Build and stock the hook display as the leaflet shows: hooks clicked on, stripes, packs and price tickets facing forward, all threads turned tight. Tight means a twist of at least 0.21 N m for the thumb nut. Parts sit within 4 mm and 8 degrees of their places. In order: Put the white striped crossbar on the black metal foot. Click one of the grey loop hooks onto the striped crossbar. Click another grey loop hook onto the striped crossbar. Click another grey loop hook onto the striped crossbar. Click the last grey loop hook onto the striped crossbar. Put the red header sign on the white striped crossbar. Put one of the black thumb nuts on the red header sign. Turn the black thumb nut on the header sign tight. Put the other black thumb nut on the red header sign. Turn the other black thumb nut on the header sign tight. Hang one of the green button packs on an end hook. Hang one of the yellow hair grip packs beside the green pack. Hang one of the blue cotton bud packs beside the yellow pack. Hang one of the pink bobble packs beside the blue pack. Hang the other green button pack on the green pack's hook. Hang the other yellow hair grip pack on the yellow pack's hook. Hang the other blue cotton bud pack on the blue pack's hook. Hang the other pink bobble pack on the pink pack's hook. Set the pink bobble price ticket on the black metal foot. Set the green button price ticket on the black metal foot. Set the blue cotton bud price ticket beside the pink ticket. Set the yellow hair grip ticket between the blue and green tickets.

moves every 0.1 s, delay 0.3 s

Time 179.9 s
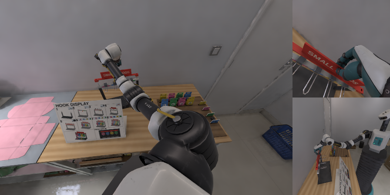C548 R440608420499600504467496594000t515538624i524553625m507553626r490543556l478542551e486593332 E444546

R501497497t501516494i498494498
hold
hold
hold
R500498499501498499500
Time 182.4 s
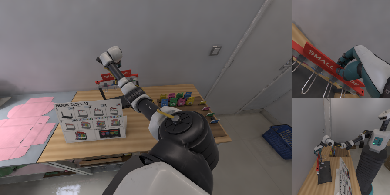C548 R440611421500600506461495592000t515538624i523554625m506553625r490543556l478542551e487595331 E444546

R501502499
R500503499
R500503498
R500503498
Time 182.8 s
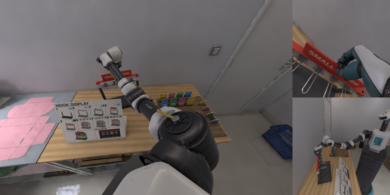C548 R440613421500600506461494592000t515538624i523554625m505553625r490543556l478542551e488596331 E444546

R501502498
R500497498
R500497498
hold
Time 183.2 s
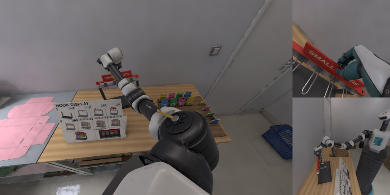C548 R440614421499600506461494592000t515539624i523554625m505553625r490543556l478542551e488596331 E444546

hold
Rm500491496
hold
hold
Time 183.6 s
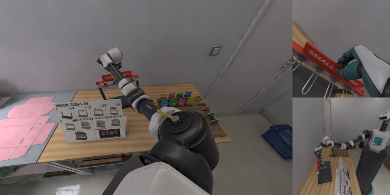C548 R440614421500600506461495592000t515539624i523554625m505553625r490543556l478542551e488596331 E444546

R501496498
hold
R501496498
hold
hold
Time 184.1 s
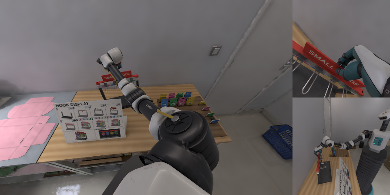C548 R440614421500600506461494592000t515539624i523554625m506553626r490543556l478542551e488596331 E444546

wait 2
R500498498
R500500498
R500502498
R501502498
hold
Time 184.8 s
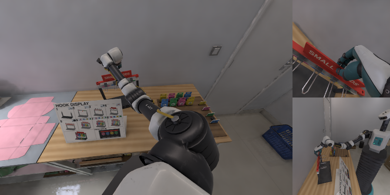C548 R440614421500600506461494592000t515539624i523554625m506553626r490543556l478542551e488596331 E444546

hold
R500497498
R500499498
R500501498t500515494
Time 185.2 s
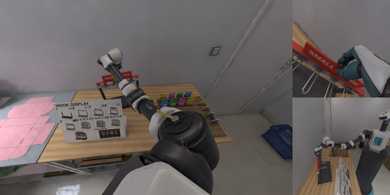C548 R440615421500600506461494592000t515539624i523554625m506553626r490543556l478542551e488597331 E444546

R500503498
R500502498
R500502498
R501502498
R501503498
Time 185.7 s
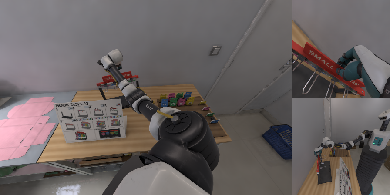C548 R440617421500600506461494592000t515538624i523554625m506553626r490543556l478542551e488597331 E444546

R501502498
R500501498
hold
R500498498
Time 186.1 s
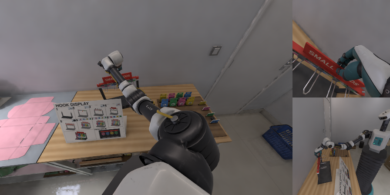C548 R440619420500600506461495592000t515538624i523554625m506553626r490543556l478542551e489598330 E444546

hold
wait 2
Rt500509497i499496498m500495497
Rt500502500i500499500m500499500
Rt500498500i500502500m500502500
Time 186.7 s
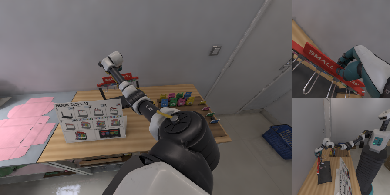C548 R440619421500600506461494592000t515538624i523554625m506553625r490543556l478542551e488598330 E444546

Rt500497500i500504500m500504500
Rt500492500i500509500m500510500r500499502l500499501
Rt500490500i500509500m500511500
Rt500494500m500507500r500499505l501498505
Rt500498500i500502500r500499504l500499503
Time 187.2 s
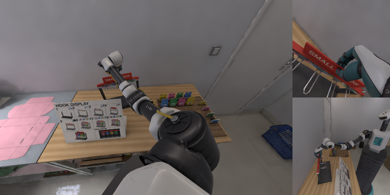C548 R440619421500600506461494592008t515534624i523558625m506557626r490543556l478542551e488598330 E444546

Rt500501500r500499507l501498506
hold
R500495498r500499505l501499504
R500487498
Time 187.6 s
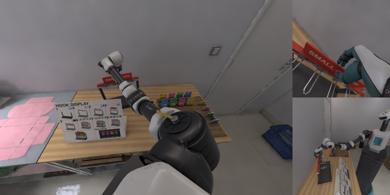C548 R440619421500600506461494592021t515529624i523564625m506564626r490541561l478540555e488598330 E444546

R500478498
R501474498
R501474498
R501478499
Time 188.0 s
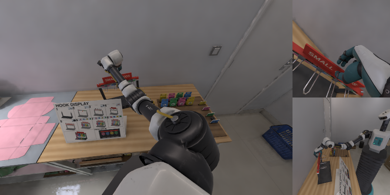C548 R440615420500600506461494592020t515529624i523564625m506564626r490540566l479539559e488597331 E444546

R501485499
R500492498
R500496498
hold
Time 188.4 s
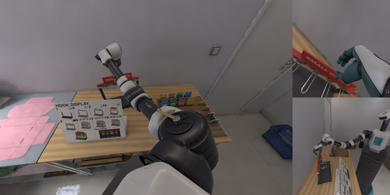C548 R440606421500600506461494592020t515529624i523564625m506564626r490540566l479539559e486593332 E444546

hold
Ri500501500
Rt500493501i500510502m500494495
Rt500479502i498524502m499482480
Rt500466500i496533500m500479462
Rt501467498i493531497m501485459
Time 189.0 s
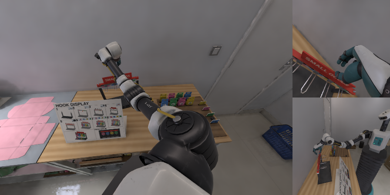C548 R440606421500600506461495592020t515529624i523565625m506564625r490540566l479539559e486592332 E444546

Rt500477496i494520496m501497473
Ri495509497m500499488
Rm500500495
Rt500498500m500500496
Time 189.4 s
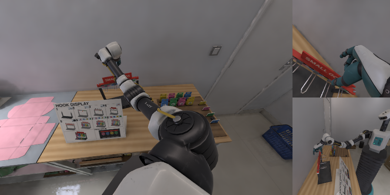C548 R440606421500600506461494592061t515495625i518601626m506542584r490540566l479539559e486592332 E444546

hold
Rm500501498
hold
hold
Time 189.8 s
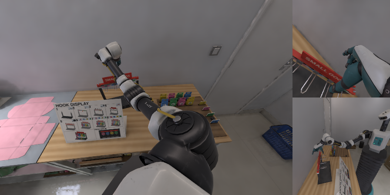C548 R440606421500600506461494592071t515488623i515606624m506543576r490540566l479539559e486592332 E444546

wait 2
R509499489501503500500t500505501i500496501
R519500479501506499500t500516502i500482502
R531504469500509498500t500516501
R538506464500511498500t500513500i500486500
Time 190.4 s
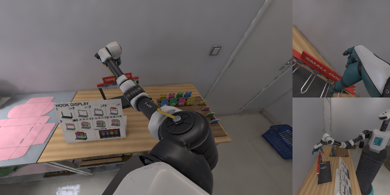C548 R441606419500600506462494592071t515489623i515605624m506544574r490540566l479539559e487594332 E444546

R542515460500513498500t500510500i500489500
R544522458500514498500t500513500i500488500
R544528457499514498500t500506500i500496500
R543530459498514497500t500510499i501493499m500500498r500501498l500501499
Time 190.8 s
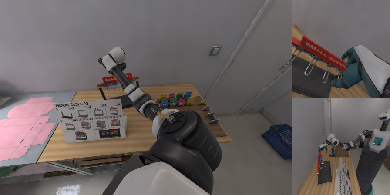C548 R455610406503600507477493597043t515506624i515585625m506544574r490540566l479539559e502609328 E444546

R543533459498514497500t500502500i500498500m501500500r499500500l500500501
R542533460498514497500t500502500m500500501l500500501
R542533461498513497500t500501500i500497500m500500501l500500501
R542534461498513497500t501509499i501490499m500500498r500501498l500500498
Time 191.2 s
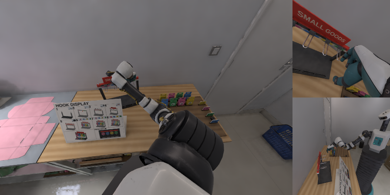C548 R474623389507600506497494600028t515517624i515576625m506544573r490540565l479539559e526619321 E444546

R543535461499513497500t500503500i500497500m500500499r501500500l500500499
R543535461499513497500t500499500i500503500m500500501l501500500
R542533461498513498500r500500501l500500501
R542532461498513498500m500500501
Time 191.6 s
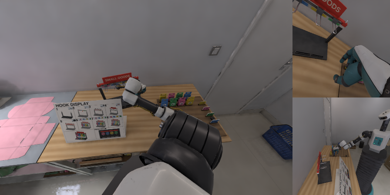C548 R492638372512599503515495599020t516522624i516570625m506544573r490540565l478539558e550620312 E444546

R542531461497514497500
R542530461497514496500
R543527460497514496500
R543526460496515497500
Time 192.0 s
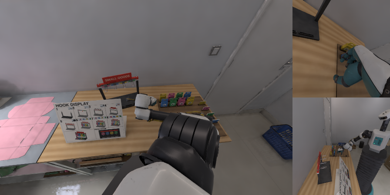C548 R510652356514599498534497594027t515518624i515576625m506543574r490540566l478539559e569612304 E444546

R542523461496515497500
R538520464496514496500
R532516469496513496500
R526513474497511496500
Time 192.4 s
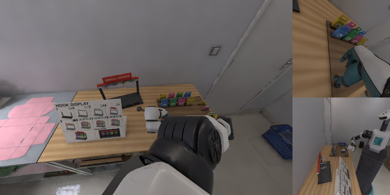C548 R529663339517598490553499585027t515517624i515576625m506543574r490540566l478539559e582603296 E444546

R515514485498506498500
R504516495499502499500
R498512499
hold
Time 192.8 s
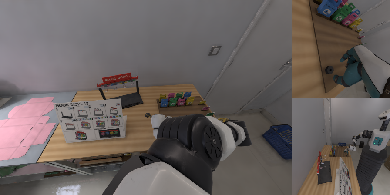C548 R541670329519597484565500576027t515517624i515576625m506543574r490540566l478539559e586602288 E444546

hold
hold
hold
hold
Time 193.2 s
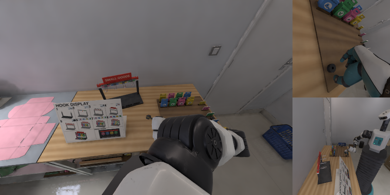C548 R541673328520597483565500576027t515517624i515576625m506543574r490540566l478539559e585607283 E444546

R497500501
hold
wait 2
R497508500
R497517501
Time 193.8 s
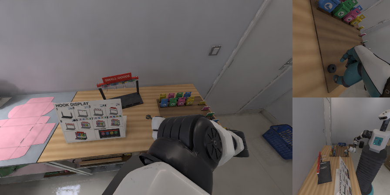C548 R540674329520597483565500576027t515517624i515576625m506543574r490540566l478539559e584607282 E444546

R497518500
R498514500
R498507499
R498502499
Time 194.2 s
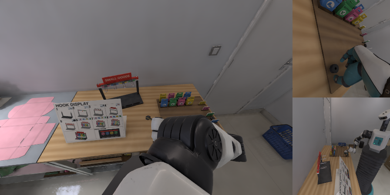C548 R540679329520597483565500576027t515517624i515576625m506543574r490540566l478539559e580613277 E444546

hold
hold
Rt500511500i500489500
hold
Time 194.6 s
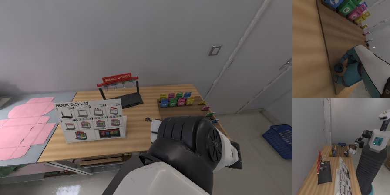C548 R540682329520597483565500576027t515517624i515576625m506543574r490540566l478539559e579615275 E444546

Rt500504500i500495500
Rt500509498i500497499m500500499r500500499
Rt501512497i501492498m500500497r500500497l501500497
Rt501514497i501489497
Rt501512498i501489498m500500497r500500497l501501497
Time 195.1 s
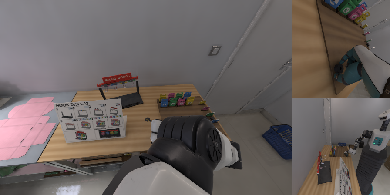C548 R540682329520597483565500576017t515524624i515568625m506543574r490540566l478539559e579615275 E444546

Rm500500497r500500497l501501497
R498493501m500500497
R497483503500499500500i502489497m500500497r500500497l500500498
R491477513499494499500m500500497r500500497l500500498
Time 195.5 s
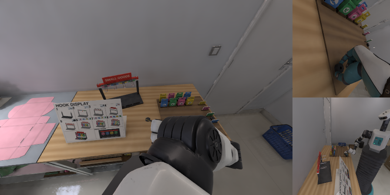C548 R540682329520597483565500576012t515528624i515567625m506544571r490540563l479540556e579615275 E444546

R481476528499487498500
R472477541498483498500m500500497r500501497l500501498
R468475548498481497500
R466472551498479497500m500500497
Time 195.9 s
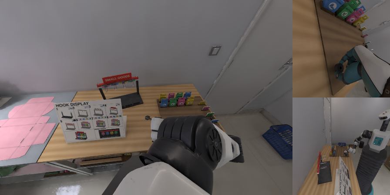C548 R538675333522596484561500580012t515528624i516566625m507544567r490540559l479540553e580611285 E444546

R466471550498479497500
R467470548498479497500m500501498r500501499l500501499
R468470548498479498500
R469468549498479498500
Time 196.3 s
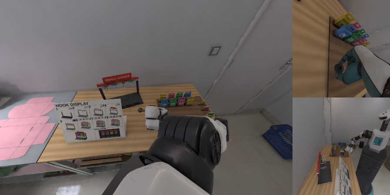C548 R525664353529595488535501594012t515528624i516566625m507544564r490541557l478541552e574606305 E444546

R470467549498479498500m500501500r499502499
R471466549498478499500
R472466548498478500500
R474464549498478501500
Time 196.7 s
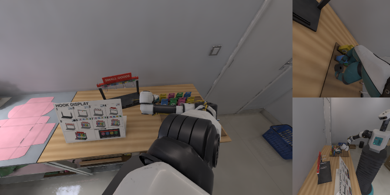C548 R513652375536593494506504600012t515528624i516566625m507545563r490542556l478542551e567600320 E444546

R475464548498477502500
R477462548499476502500
R477462548499475504500
R478465546500474505500
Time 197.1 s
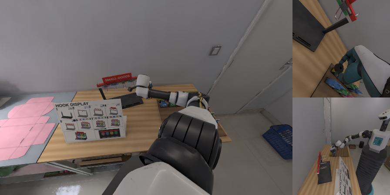C548 R502637396537593502474508596013t515528624i516566625m507545563r490543556l478542551e559595329 E444546

R479468544501474505500
R478475540501474505500
R475484535501474506500
R473494528501476505500
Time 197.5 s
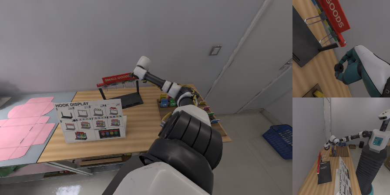C548 R493622417529595513440508580013t515528624i516566625m507545563r490543556l478542551e545595335 E444546

R474502520501479504500
R477508511501484503500
R486513504501491502500
R495513499
